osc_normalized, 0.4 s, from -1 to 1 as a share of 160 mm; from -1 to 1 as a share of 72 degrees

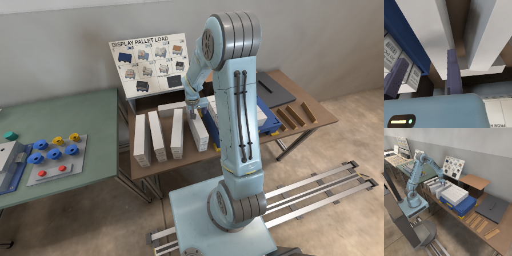R 511 11 196, 0 0 -100, 2 100 0, 65. Base. Camera 11 164 771, 57 -17 -80, -29 -96 0

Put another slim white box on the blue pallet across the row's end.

[0.012, 0.027, -0.027, 0.004, 0.000, 0.024, -0.81, 0.000, 0.000, 0.000]
